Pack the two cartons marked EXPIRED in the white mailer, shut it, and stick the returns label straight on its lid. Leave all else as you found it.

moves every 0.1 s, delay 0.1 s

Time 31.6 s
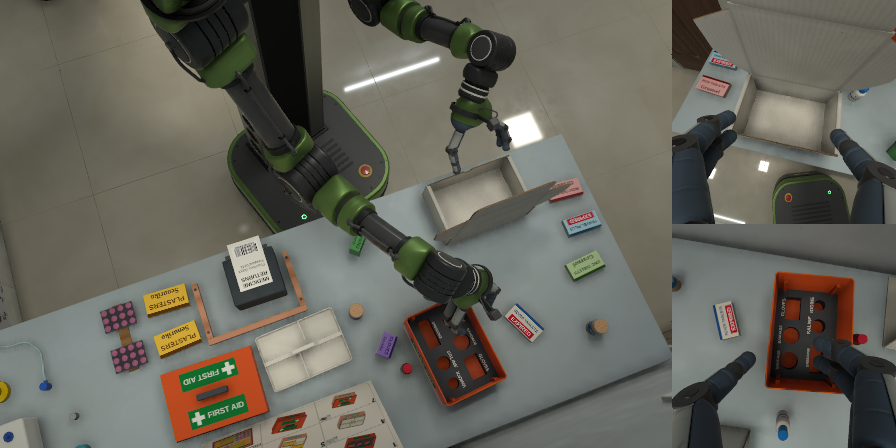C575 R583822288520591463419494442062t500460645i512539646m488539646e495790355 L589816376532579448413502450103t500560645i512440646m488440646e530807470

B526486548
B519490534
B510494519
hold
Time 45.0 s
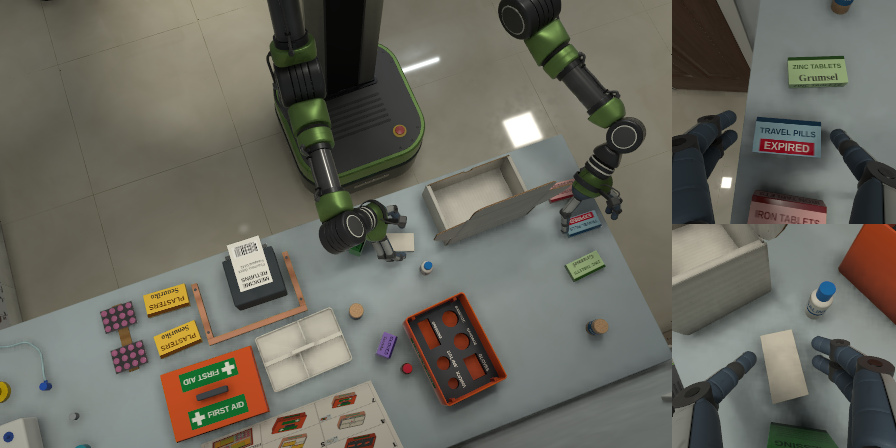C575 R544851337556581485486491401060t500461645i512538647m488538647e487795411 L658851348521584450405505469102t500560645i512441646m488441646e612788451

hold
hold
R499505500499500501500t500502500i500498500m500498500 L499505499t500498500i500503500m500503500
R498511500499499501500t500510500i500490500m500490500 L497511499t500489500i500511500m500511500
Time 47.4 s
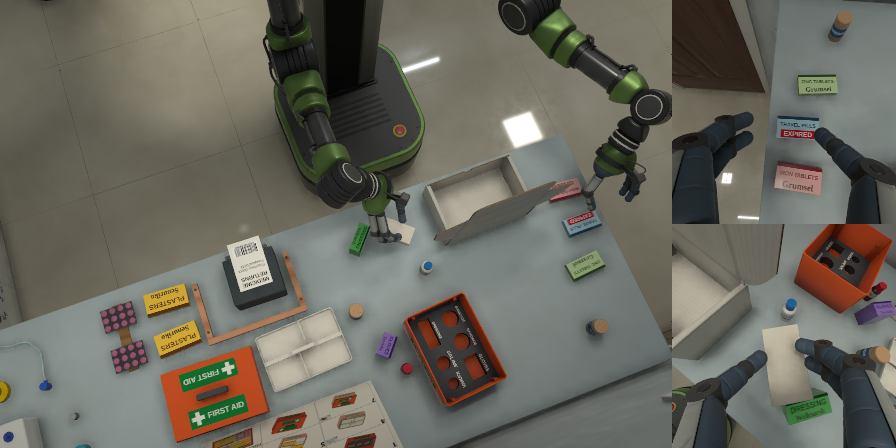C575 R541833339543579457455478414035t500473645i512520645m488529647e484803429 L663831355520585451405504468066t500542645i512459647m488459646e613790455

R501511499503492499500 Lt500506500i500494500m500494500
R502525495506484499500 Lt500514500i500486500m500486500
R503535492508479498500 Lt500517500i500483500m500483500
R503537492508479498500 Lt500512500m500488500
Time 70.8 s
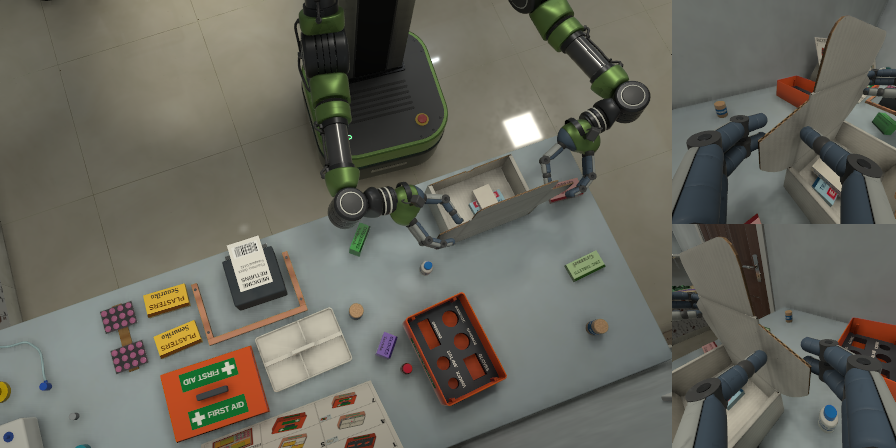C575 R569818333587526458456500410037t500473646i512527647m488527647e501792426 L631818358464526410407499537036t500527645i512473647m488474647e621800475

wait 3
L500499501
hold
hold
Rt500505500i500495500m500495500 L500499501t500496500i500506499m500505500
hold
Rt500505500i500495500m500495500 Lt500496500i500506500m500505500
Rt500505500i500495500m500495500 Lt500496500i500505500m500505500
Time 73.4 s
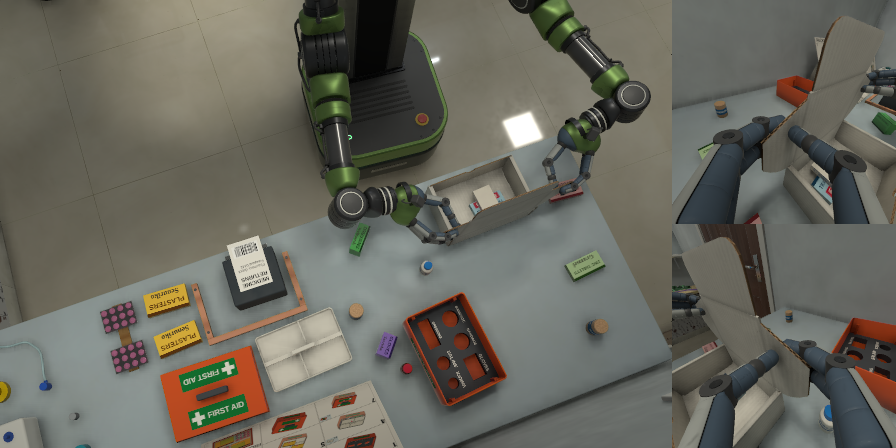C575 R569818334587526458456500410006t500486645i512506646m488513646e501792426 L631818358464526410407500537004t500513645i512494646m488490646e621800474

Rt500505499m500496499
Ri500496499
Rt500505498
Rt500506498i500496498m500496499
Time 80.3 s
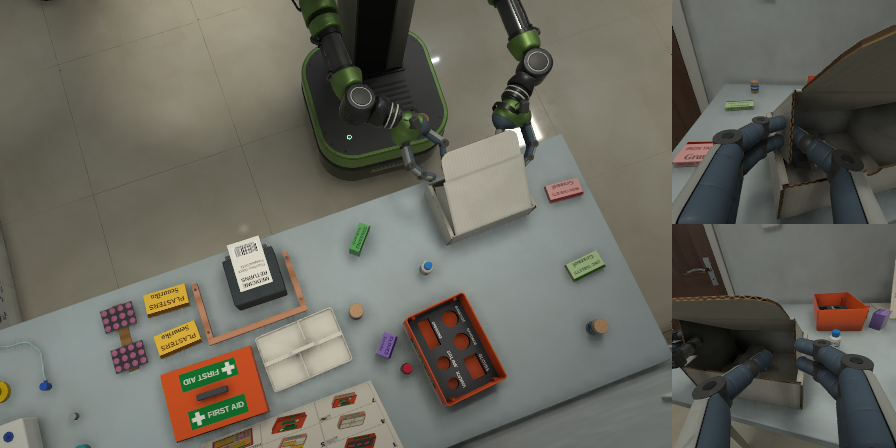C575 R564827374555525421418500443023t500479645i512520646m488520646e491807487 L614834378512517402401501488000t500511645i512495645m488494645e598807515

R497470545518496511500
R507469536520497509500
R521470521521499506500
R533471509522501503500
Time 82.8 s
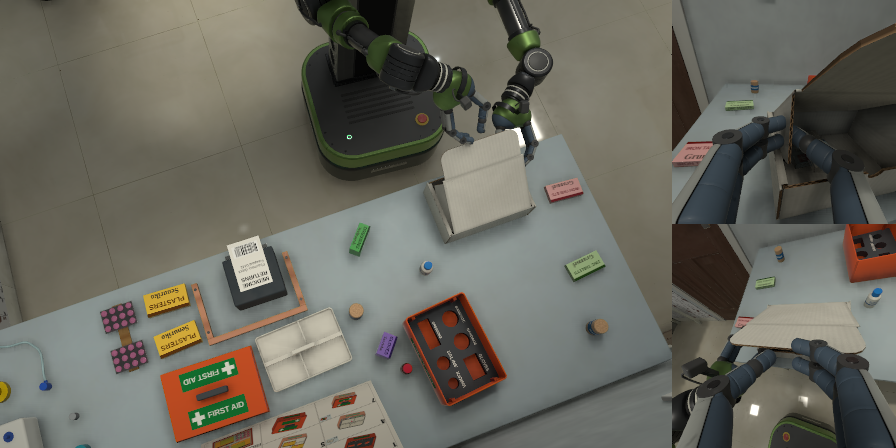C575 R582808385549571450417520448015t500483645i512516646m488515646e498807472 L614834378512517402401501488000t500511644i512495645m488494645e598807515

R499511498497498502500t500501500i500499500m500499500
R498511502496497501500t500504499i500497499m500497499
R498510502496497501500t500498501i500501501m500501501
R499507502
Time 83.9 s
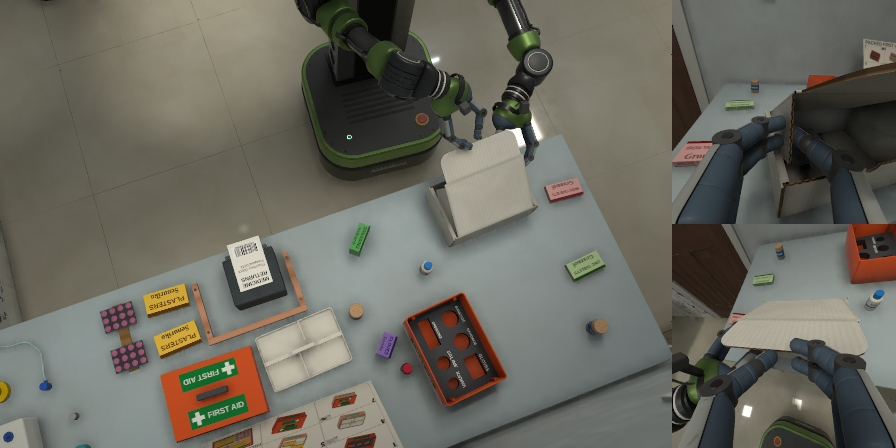C575 R582813385549570448419516444014t500484646i512515647m488515647e498807472 L614835378512517402401501488000t500511644i512494645m488494645e598807515

Lt500502500i500498500m500498500
Lt500503500i500497500m500497500
L499499501t500504500i500496500m500495500
Lt500512500i500486500m500486500
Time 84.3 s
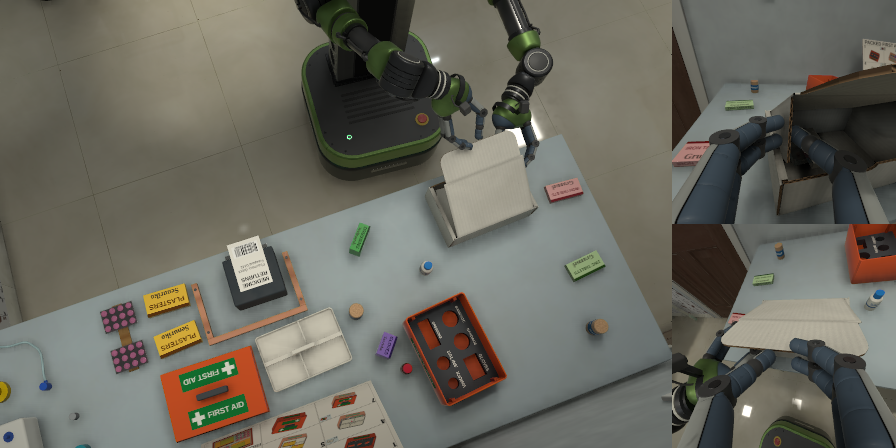C575 R582813385549570448419516444015t500482646i512515647m488515647e498807472 L614835378511517402401501488005t500514645i512491646m488491646e598807515

Rt500501500 Lt500517501i500480501m500480501
Ri500501500 Li500482501m500483501
hold
Rt500501500
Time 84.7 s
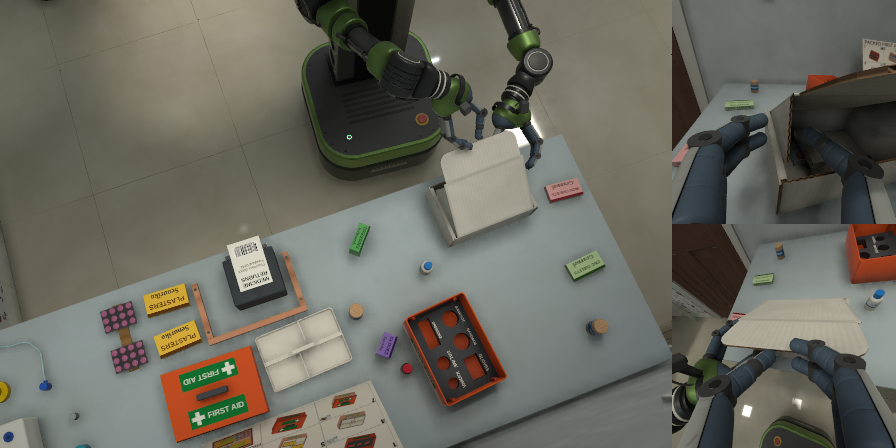C575 R582813385549570448419516444015t500482646i512515647m488515647e498807472 L614835378511517402401501489040t500530646i512473646m488473647e598807515

Lm500498500
Rt500502499
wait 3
L499499503
L494497515
L489496528
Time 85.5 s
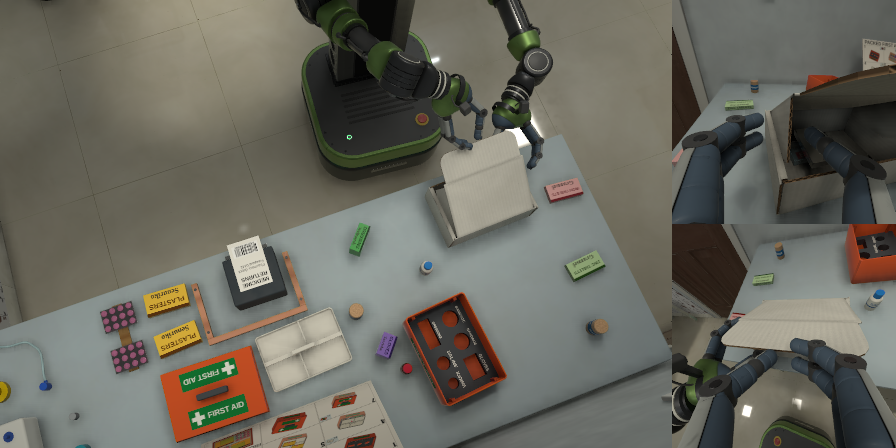C575 R582813385549570448418516444014t500484645i512515646m488515647e498807472 L614835378511517402401501489044t500531646i512470646m488470647e598807515

L484494539
L487491541500500500500
Ri500500501 L504484529505501501500
L525476513510503501500
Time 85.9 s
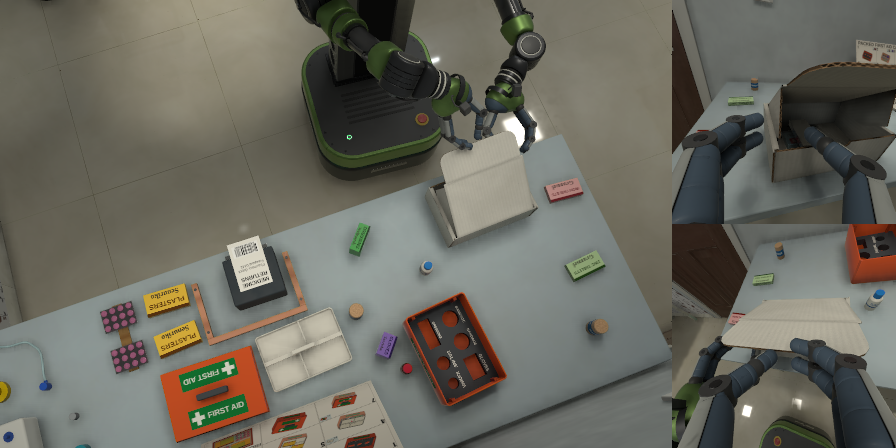C575 R582813385549570448418516444014t500484645i512515646m488515647e498807472 L610833390512518402401501488044t500531646i512470646m488470647e594805526

L543469497515504502500
L552468489517504501500
L552469484519502501500
Ri500501500 L545472479521501501500
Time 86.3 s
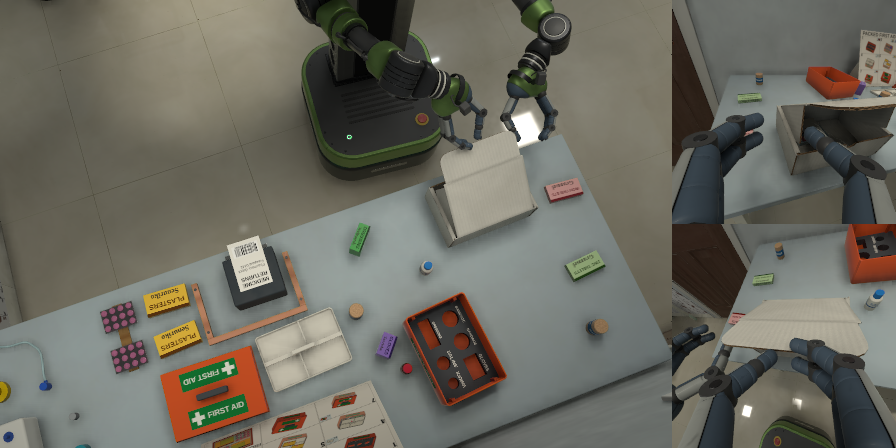C575 R582813385549570448418516444013t500484645i512515647m488515647e498807472 L621824391507532406400500493044t500531646i512470646m488470647e593806520

L526480471522499502500
L505489463522497502500
L484499456522494501500
L471504452522493500500
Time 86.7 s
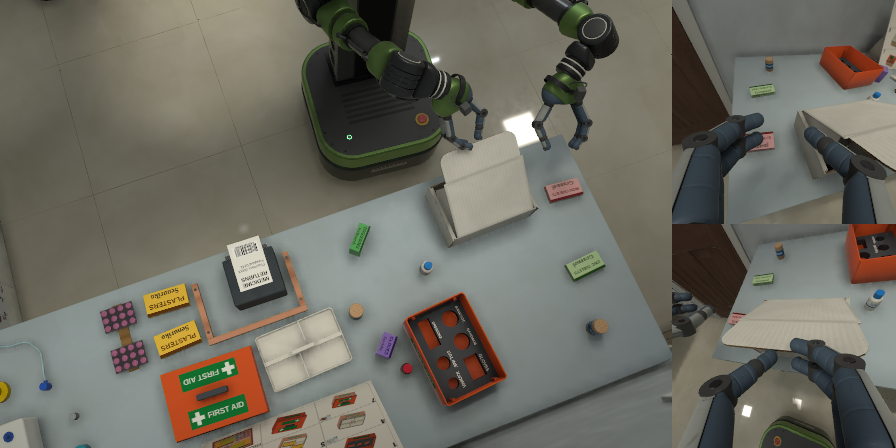C575 R582813385549570448418516444013t500484645i512515647m488515647e498807472 L633817382506556417400500493044t500531646i512470646m488470647e604807501

L464507450521492500500
Ri500500499 L462509449521492501500
L462511449521492501500
L464514449520492501500
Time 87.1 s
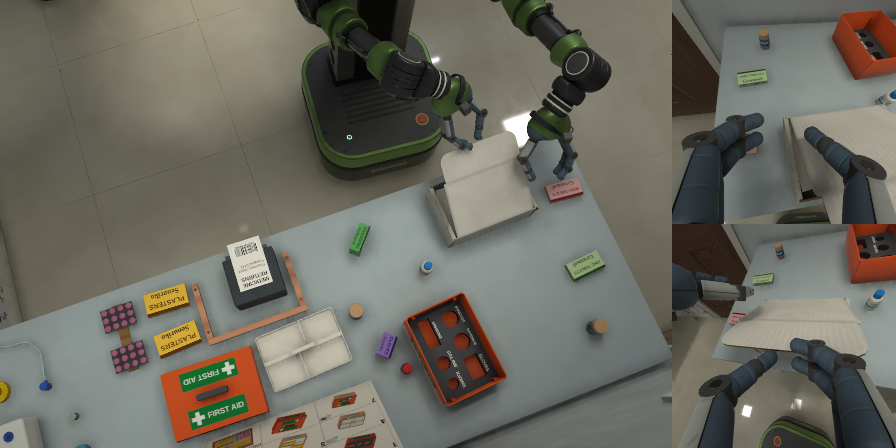C575 R582813385549570448418516444013t500484645i512515647m488515647e498807472 L622820364513576436401503484044t500531646i512470646m488470647e608804481

Ri500501500 L469520454518494502500
L474528460516496502500
L481536467513498503500
Rt500499501i500501501 L487540473511499503500
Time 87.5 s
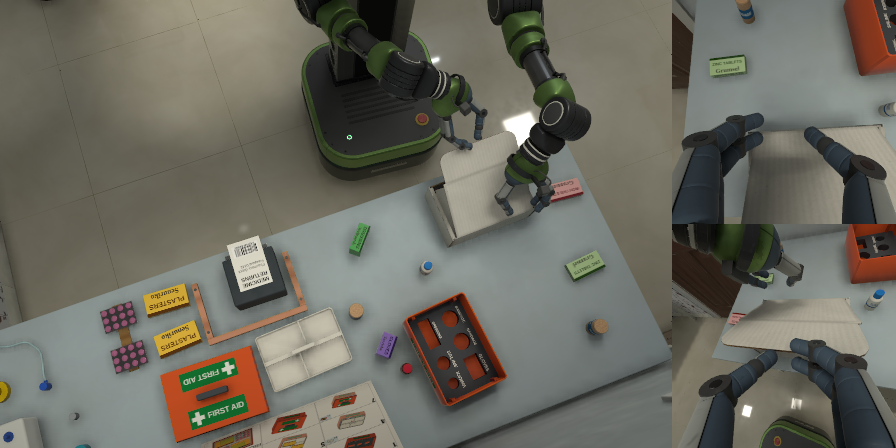C575 R582813385549570448418516444013t500484645i512515646m488515647e497807473 L611827347516589457403506477044t500531646i512470646m488470647e607795459

L493539483508500503500
L497534491505500503500
L499526498503500502500
L500518500502500501500
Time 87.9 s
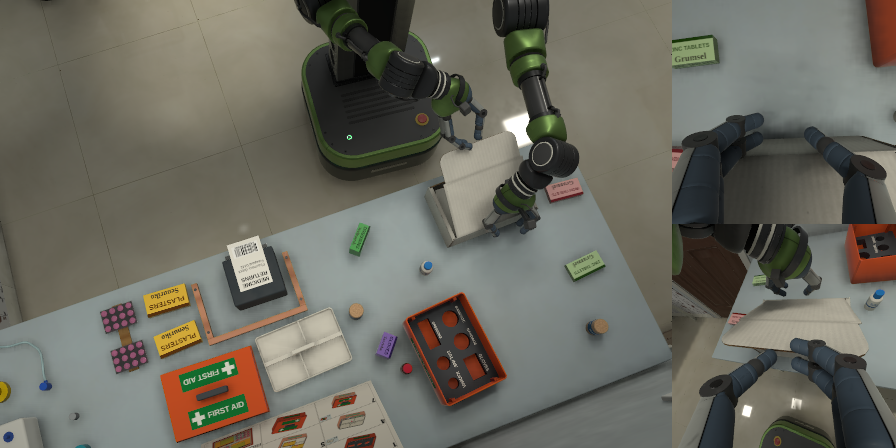C575 R582813385549570448418516444014t500484646i512515647m488515647e497807473 L607842340513594468403506477044t500531646i512470646m488470647e607787448

L500510501501500501500
Rt500500499
hold
hold
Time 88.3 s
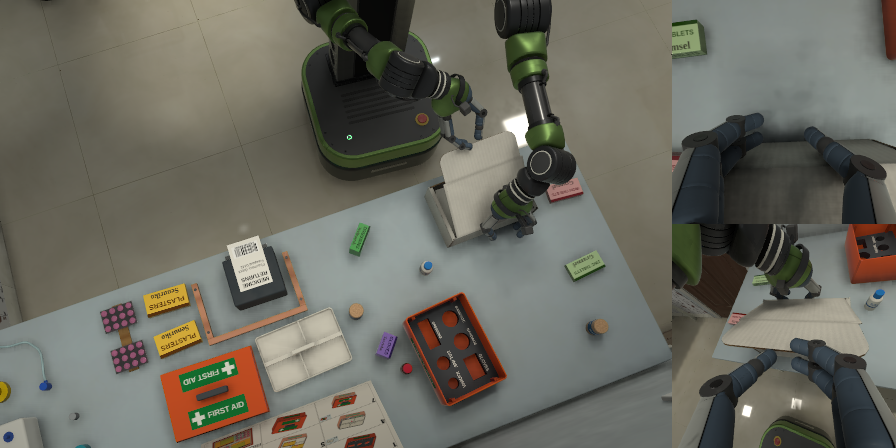C575 R582813385549570448418516444014t500483646i512515647m488515647e497807473 L607847339512594470403505477044t500531646i512470646m488470647e608786446

hold
R498505501493497499500 L499500502
R497511501487495497500 L498500503500501500500
R497516501483495496500 L498500504
R498518500482496496500t500501500i500500501 L498500504498501499500
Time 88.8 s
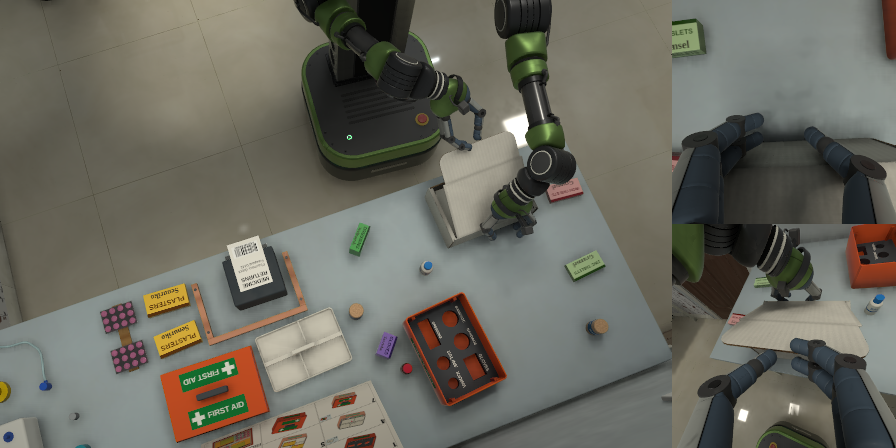C575 R582815385551566445420513441014t500483645i512515647m488515647e496807475 L607847340512594469403505477044t500531646i512470646m488470647e608786447

R499520499481499497500i500499500 L498500504496500498500
R500523497481501498500t500503500i500499500 L499500503494501498500
R501525494482502501500t500505500 L499500504491501497500t500501500
R502525491483502503500 L498500505489502496500
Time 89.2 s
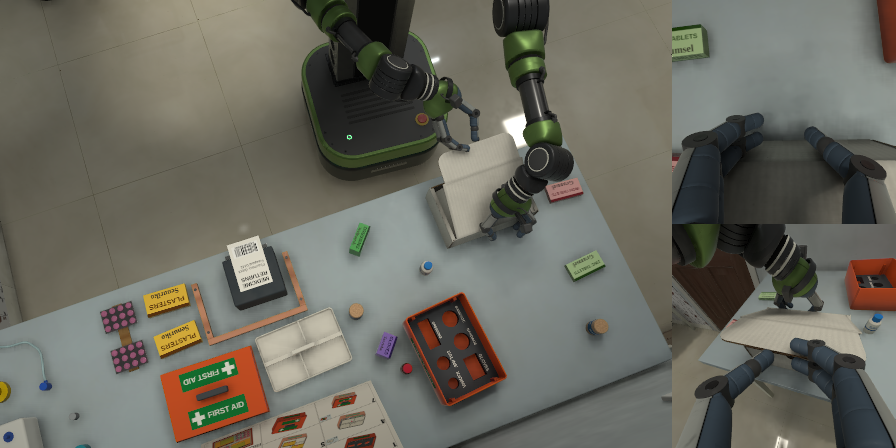C575 R581820386557550434423503436017t500480646i512515647m488515647e491807483 L607846339514593465403506476044t500531646i512470646m488470647e607788448

R504523488483501507500t500503499i500499499 L498499505487501495500
R504521487485500510500t500506498i500497499m500497499 L499499504486501494500
R504517486488498513500t500506497i500497499m500497499 L499499503487501495500t500500499
R504513487492497516500 L499499503488501495500m500499500
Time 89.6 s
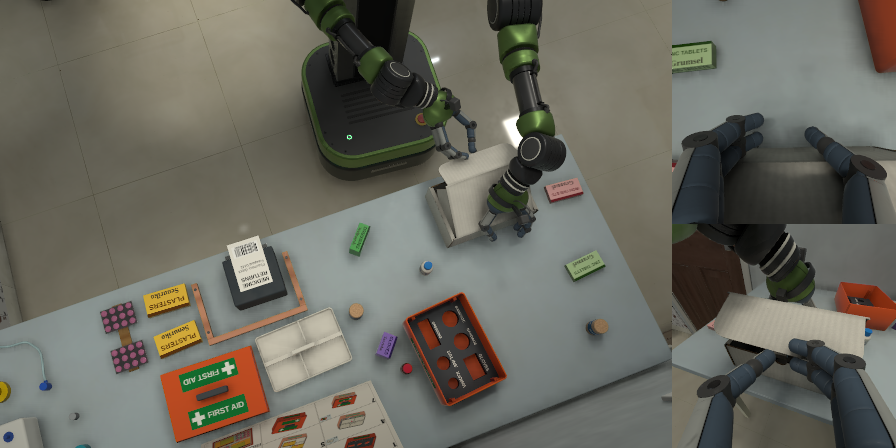C575 R582828382553539425423485438012t500483645i512513646m488512646e490807484 L607845339519586453403507476045t500532646i512470646m488470647e606793456

R503509488495497516500t500501499m500501500 L499499502490501496500
R502508490497497514500t500498502i500504502m500506502 L499499502492501496500t500501500
R501505493498498509500i500506503m500508502 L499500502495501498500
R501502496i500506503m500509502
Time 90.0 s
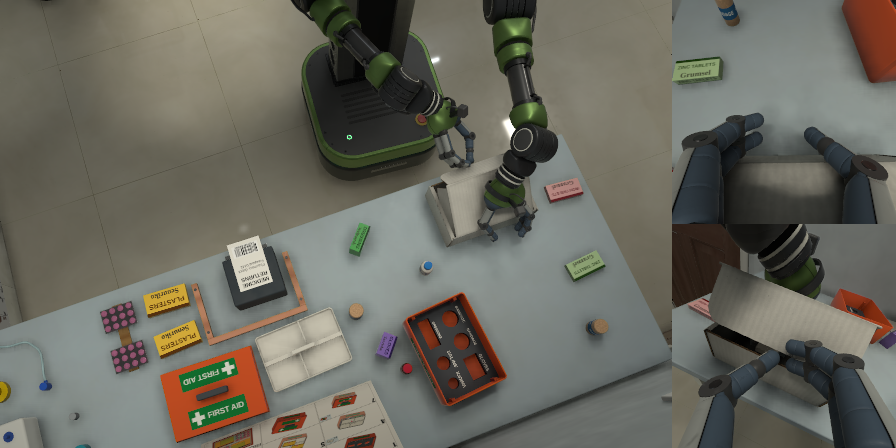C575 R583832378549542424430467437007t500486644i512511644m488509645e493807480 L607845339522578442404509475044t500531645i512470646m488469647e605796462

Ri500505503m500508502
Ri500505503 L500501503499500499500
Ri500504502 Lt500501501
Lm500501500
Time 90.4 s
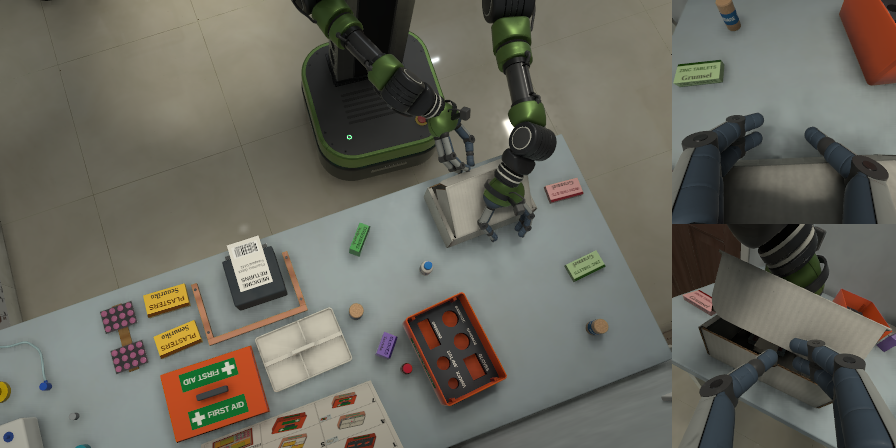C575 R583833377548543424432463436014t500484646i512515647m488517647e493807479 L607844339523577440404509475045t500532645i512470646m488469647e604797463

Rm500501501
R501499499501501499500
R501499499505504496500m500500501 L500501502499501499500
R502500499509507493500i500503500 L500501502498501498500
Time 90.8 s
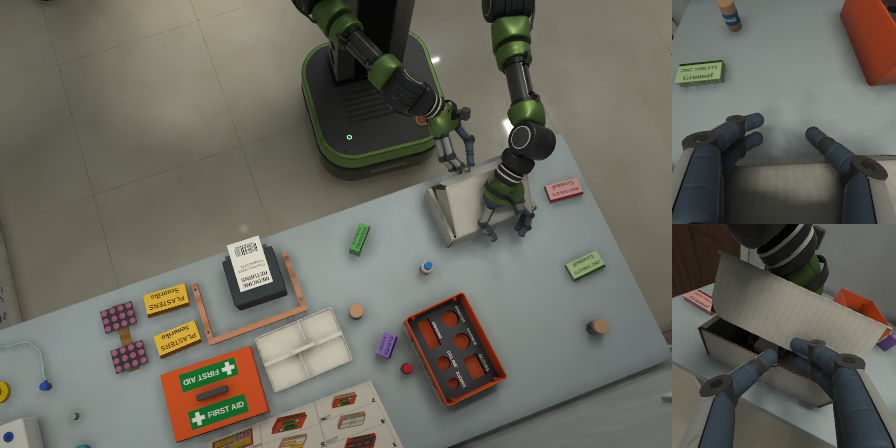C575 R583833377548544424432464436015t500484646i512515647m488518647e494807479 L607844339523577440404509475046t500533646i512470646m488470647e604797463

R502501499513509491500m500499500 L500501502497501498500t500499500
R502502499514509490500m500498499 L499501502496501498500
R502502498514509489500 L499501502496501498500
R502502498514509490500m500498499 L500501502496501498500
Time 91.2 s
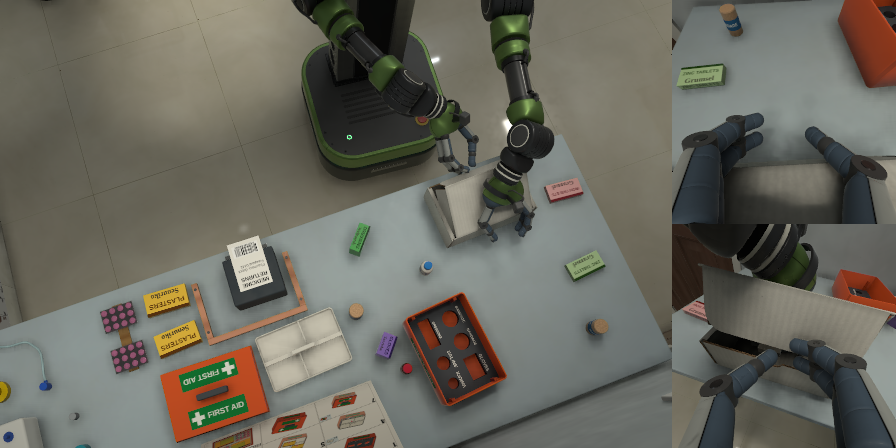C575 R583834377545550426422481440014t500484646i512514646m488517647e494807478 L607844339524574437404509475045t500532646i512470646m488470647e604798464

R502502498515509493500 L500501502494500497500
R502503498515507496500i500505502 L500500502492500496500
R502505497516505501500 L499500502488501495500
R502506497515502505500i500505503 L499499502485501493500
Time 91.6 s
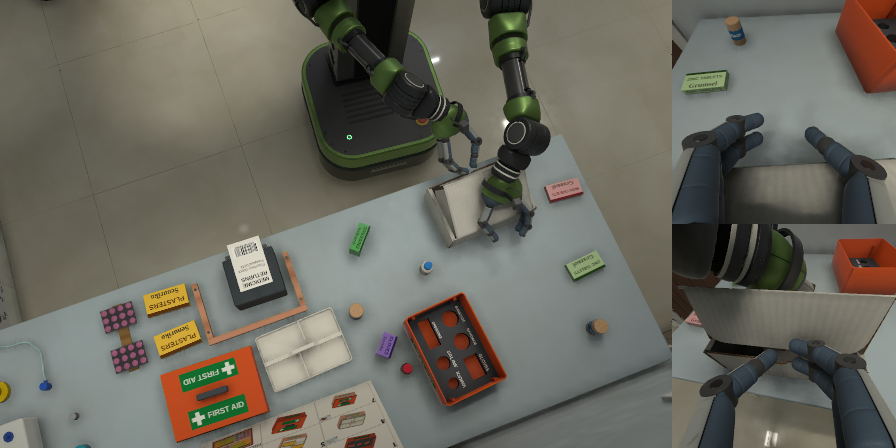C575 R584835377543559431416498446013t500484646i512514646m488515647e495807477 L607843339526568432404510474045t500532646i512470646m488470647e604799467

R501505498514501507500i500505503 L499499503482501493500
R498504501511500507500i500505502 L499499503481500492500t500500499
R489500505507500505500 L499500504483500493500
R480495508 L499500504485500493500
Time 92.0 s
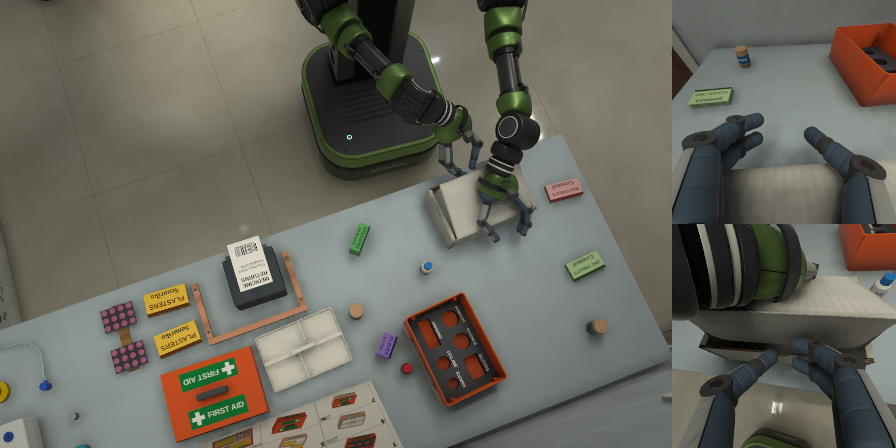C575 R584838377537572442415500447014t500484646i512516647m488515647e499807471 L607842338530552420405512472044t500531645i512470646m488470647e603802473

R472491509i500503501 L499500503487501494500
R466488509499501500500i500501500 L499500503488501494500
R459485505497502499500i500497499 L499499503487501495500
R453482500495502497500 L499499503486500494500t500501501
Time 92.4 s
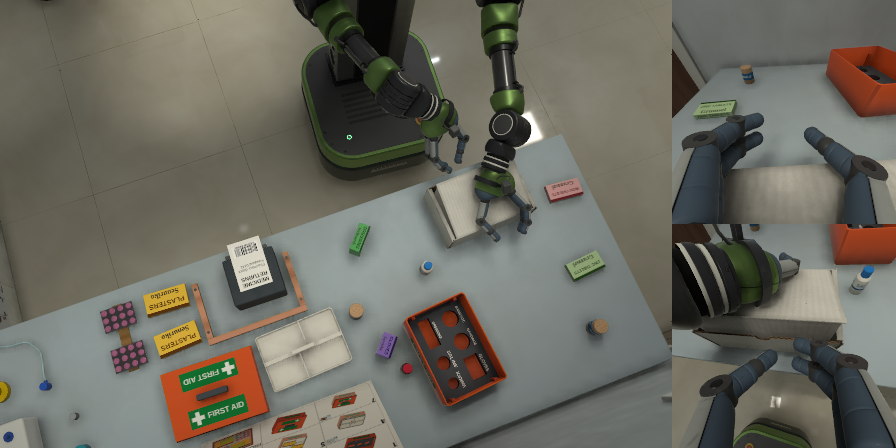C575 R573835380536573442415500447015t500484646i512518648m488515647e496807476 L607841339533538414406513470044t500531645i512470646m488470647e602803477

R450480495494502497500i500497499 L499499503486500494500
R449480491495502497500 L500498503486500494500
R452480483496502498500 L500498503486500494500
R455482476 L500498503487500494500
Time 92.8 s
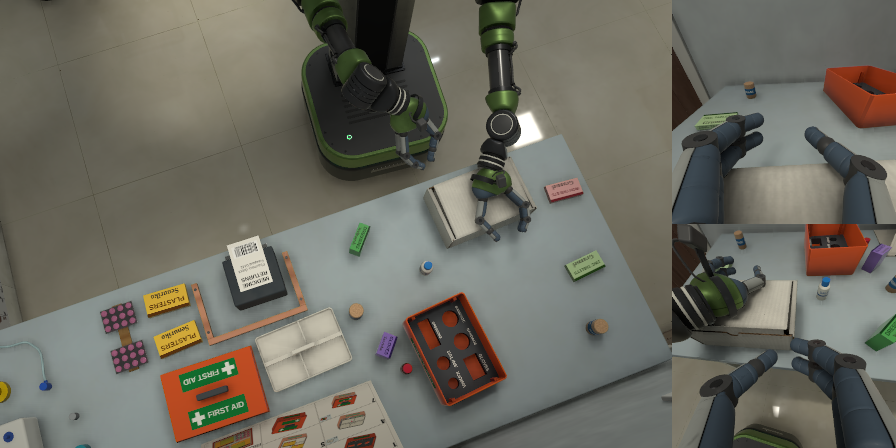C575 R556828378537568437414500449014t500484646i512515647m488515647e492807484 L606840339534522409406514468045t500532646i512470646m488470647e602804479

R461483472 L500499503488500494500
R467486474 L501499503490500495500
R476490480 L501499502492500496500
R485494488 L501499502
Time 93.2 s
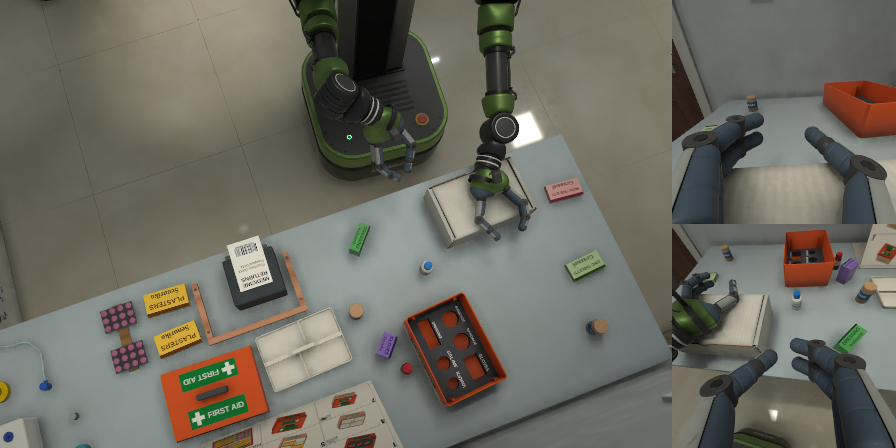C575 R542822369538567436414500450014t500484646i512515647m488515647e494807479 L606839339535508407407514466045t500532646i512470646m488470647e602804479

R493496494 L501500503497499498500
hold
hold
R500500500 L501500503496500499500
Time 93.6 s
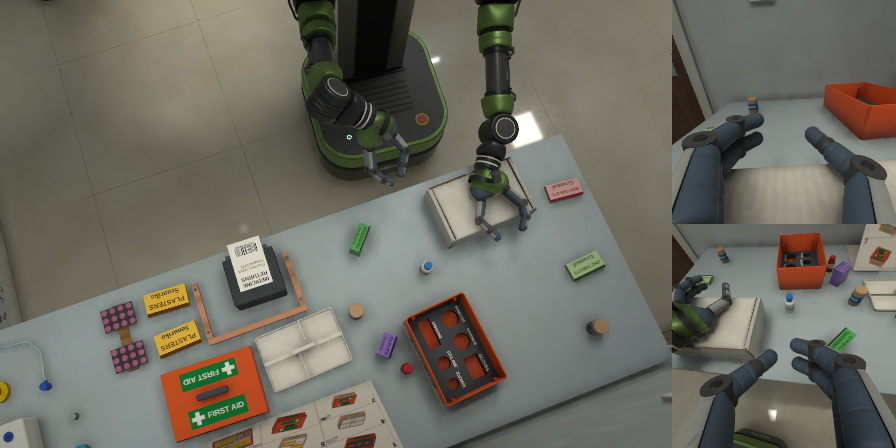C575 R539821366537567436413500450014t500484646i512515647m488515647e494807476 L606839339536507407407515466045t500532646i512470646m488470647e602803479

hold
hold
Lt500500499
hold
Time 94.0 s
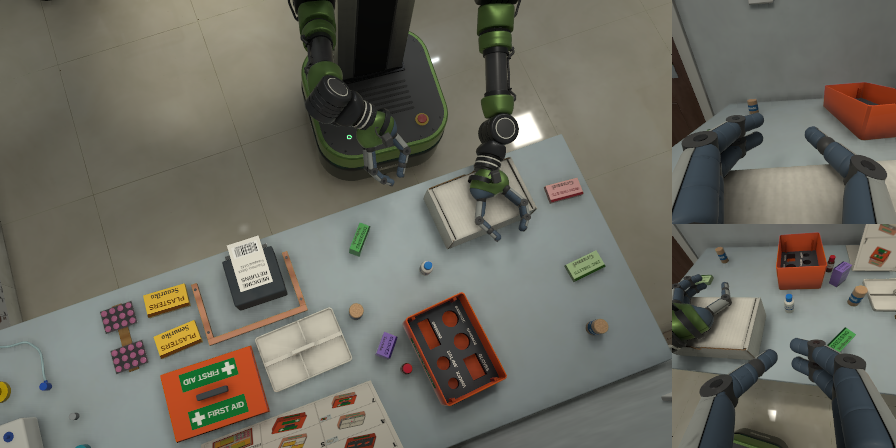C575 R539821366537567436413500450014t500484646i512515647m488515647e494807476 L606838339536506407407516466045t500532646i512470646m488470647e602803478

hold
hold
R501499501
hold
Lt500500501
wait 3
R489499490494500504500t500492500i500508500m500508500 L500490504497501501500t500495500i500505500m500505500
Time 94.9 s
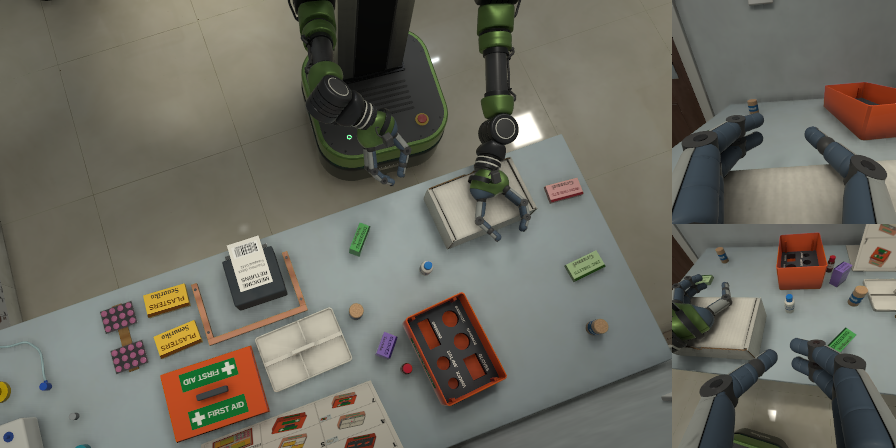C575 R539821366537567436413500450014t500484646i512515647m488515647e494807476 L606838339536506407408516466045t500532646i512470646m488470647e601803478

R477499481488499508500 L500480506498502502500
R467499474484498511500 L501471510501503504500t500494500i500505500m500505500
R463498474484497513500 L502472515506504508500t500494500i500505500m500505500
R459498474483497515500 L504477521511506511500t500494500i500505500m500505500
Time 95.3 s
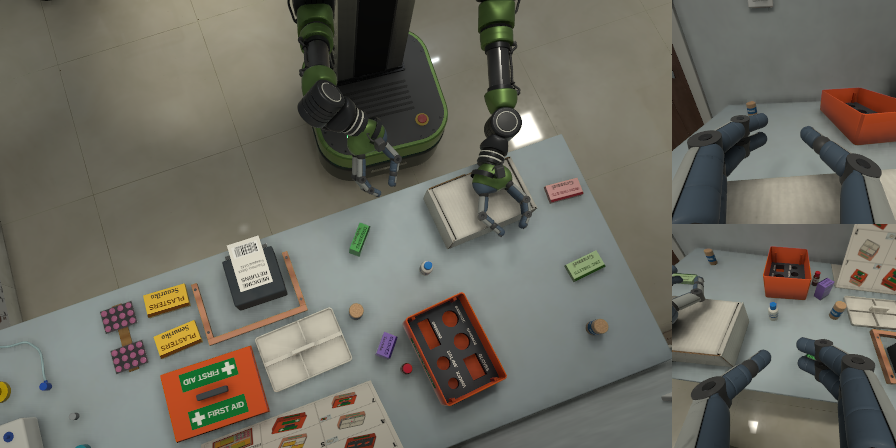C575 R531821359532561427415485450028t500477646i512522647m488523647e494807475 L606833341533509406406512469034t500526646i512475646m488475647e602804482

R453497473482496517500 L506482525516507514500t500494500i500505500m500505500
R448498473481495520500 L508486528520508516500t500494500i500505500m500505500
R445498474481494522500 L509488530522508518500t500494500i500505500m500505500
R443499478483493523500 L509487530522509519500t500494500i500505500m500505500
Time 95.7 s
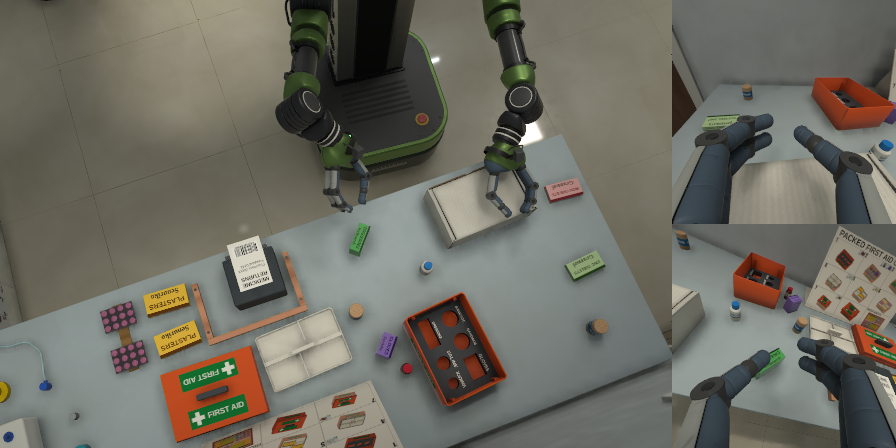C575 R514820349525549417424456451029t500476646i512523647m488523647e494807471 L608827349520533408402501479021t500519646i512481646m488481647e603806490

R442500481484491524500 L508487531522509519500t500494500i500505500m500505500
R441501486486490525500 L508486530522509519500t500494500i500505500m500505500
R441502490488489526500 L507486530522509519500t500494500i500505500m500505500
R441503495490489526500 L507487529521509518500t500494500i500505500m500505500
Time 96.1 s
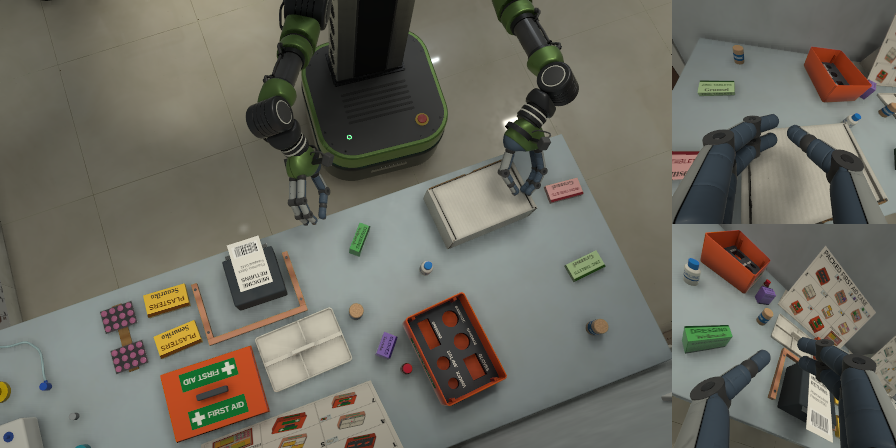C575 R493820342522539411447428455029t500476646i512523647m488523647e492807466 L611823360500559419402483487008t500511646i512487647m488486647e605806491

R440505499492488526500 L507487527520509517500t500495500i500505500m500505500
R440507504494487526500 L506489523517508515500i500505500m500505500
R440509509496486526500 L505491517513506512500i500505500m500505500
R443510513498486525500 L503494511508504507500t500498499i500501499m500501499
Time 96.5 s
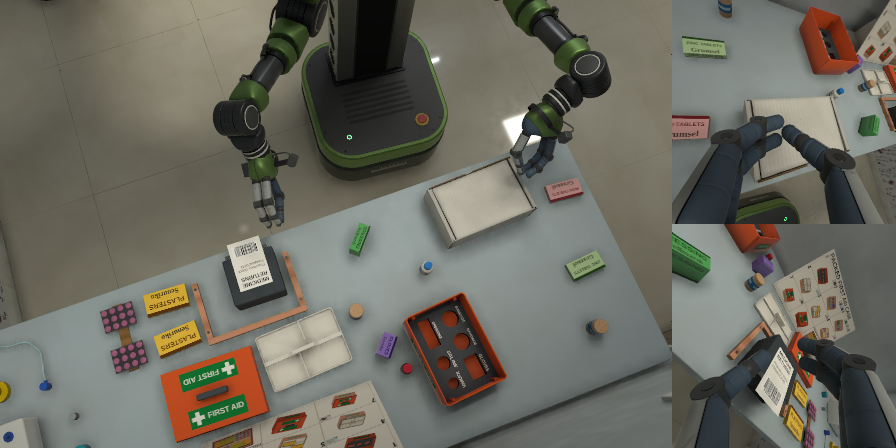C575 R472822342524538411480412457029t500476646i512523647m488523647e488806462 L612819370479574436406466491000t500506646i512492647m488492647e609805486

R448510515500487522500 L501496506504502504500t500495498i500503499m500503499
R458509515502489517500 Lt500492496i500505498m500505498
R471506512502493512500 L500500501t500491495i500507497m500507497
R484503508502496507500 Lt500497499i500502499m500502499
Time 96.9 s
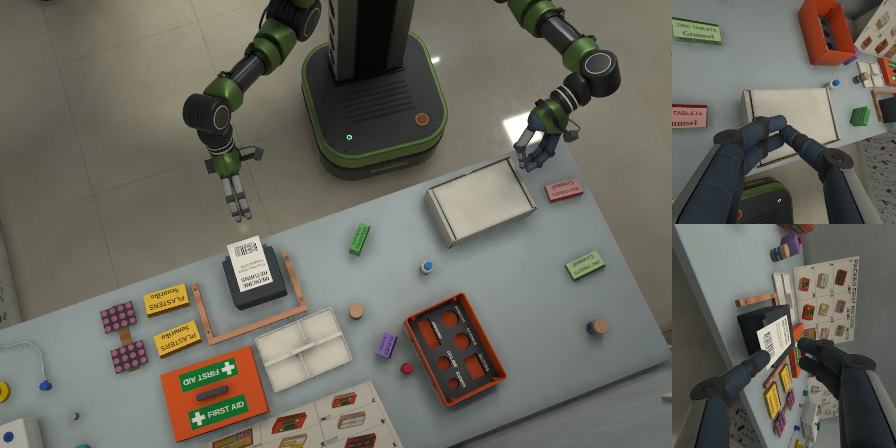C575 R454826347527545415509411456029t500476646i512523647m488523647e483805459 L613818372474576441408462491000t500503644i512494646m488494646e611804483

R494501504 Lt500499500i500501500m500501500
hold
hold
R500499501 Li500501499
Lt500499499
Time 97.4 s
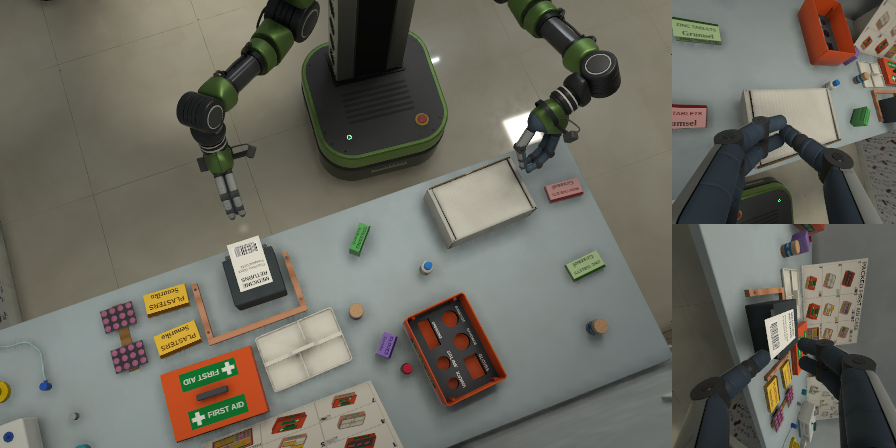C575 R451827348527547416514412455029t500476646i512523647m488523647e482805459 L613818372474576441408462491000t500503645i512494646m488494646e611804483

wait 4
R500511495495500499500t500502499i500498499m500499499
R499523489491499497500t500505499i500496499m500496499
R499533484489499496500t500502500i500499500m500499500
R500534481489500496500t500504499i500497499m500497499
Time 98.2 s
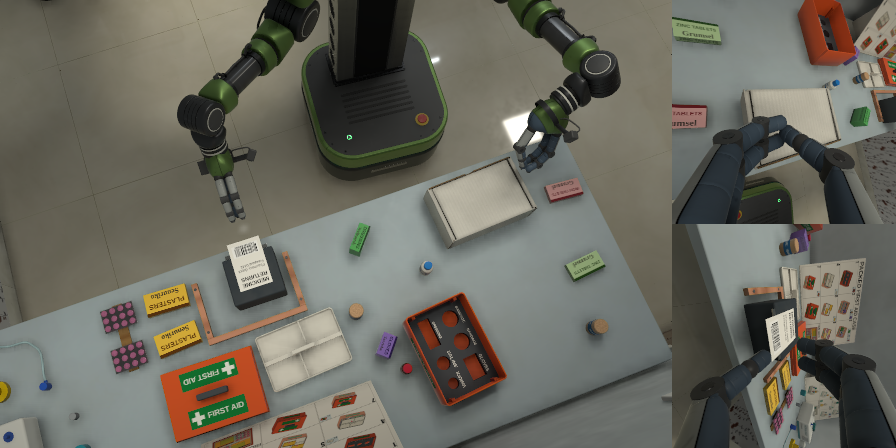C575 R451830346528543414513410459026t500478645i512521646m488522646e483805459 L613818372474576441408462491000t500504645i512494646m488494646e611804483

R502527480491500497500t500500501i500499500m500498500
R505519479494500499500t500502500i500498500
R506510480497500500500t500505498i500496499m500496499
R507505481t500499500i500500501m500500501
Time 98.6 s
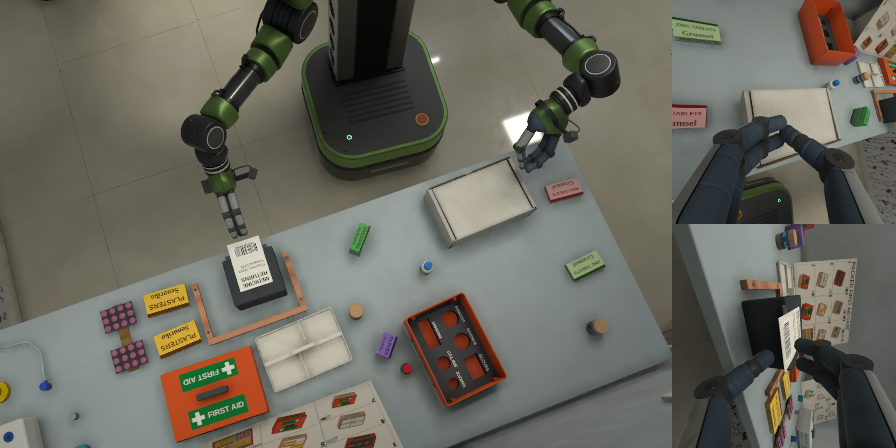C575 R451840339531531410510405470022t500480645i512520646m488519646e481804457 L613818372474576441408462491000t500504645i512494646m488494646e611804483

R505501485
R505500490
R502500496
R501499499
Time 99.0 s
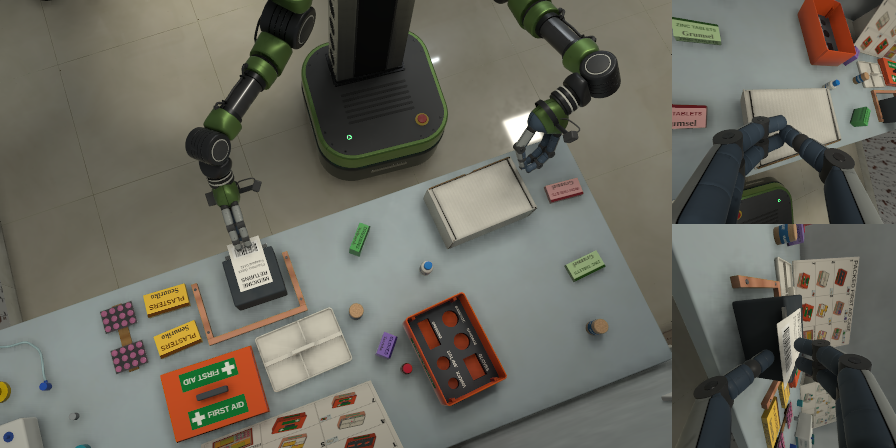C575 R453842333530531410510405471022t500480645i512519647m488519647e480803453 L613818372474576441408462491000t500504645i512494646m488494646e611804483

hold
hold
R500499500t500505500i500494500m500494500
hold
R501499500t500505500i500494499m500494499
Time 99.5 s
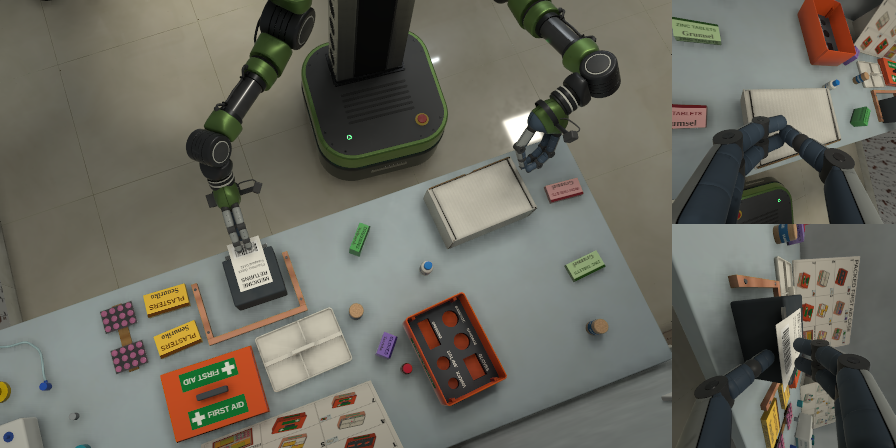C575 R453842332530531410510405471018t500482645i512517647m488517647e480803453 L613818372474576441408462491000t500504645i512494646m488494646e611804483

Rt500505500i500494499m500494499
R501499501500501500500t500505500i500494500m500495500
Rt500505500m500496500
Rt500505500i500495500m500496500
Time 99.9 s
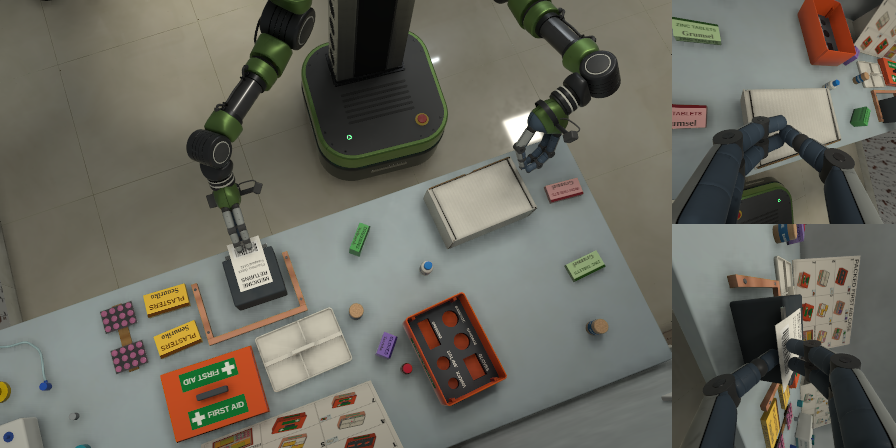C575 R454842332530531410510405471005t500488645i512510647m488511647e480803453 L613818372474576441408462491000t500504645i512494646m488494646e611804483

R500497501t500505500i500499500m500495500
R499489504t500505500m500495500
R498479506t500502499i500497499m500498499
R498469508t500506496i500493497m500495497
